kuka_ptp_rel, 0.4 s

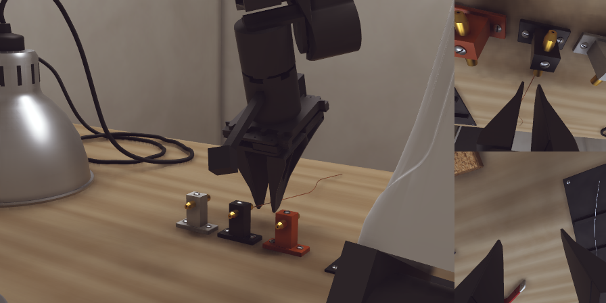R joints 1 28 71 84 90 -1, 399 -294 916, -6 0 -100, -3 100 1, 75. L joints 42 30 88 50 108 49, 389 36 827, 36 10 -93, -17 98 3, 17. Camera -152 -405 1050, 71 66 -23, 68 -73 0

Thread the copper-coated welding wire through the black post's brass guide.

L: PTP_REL {A1 -2.88, A2 4.78, A3 -6.65, A4 1.72, A5 0.00, A6 -2.84}
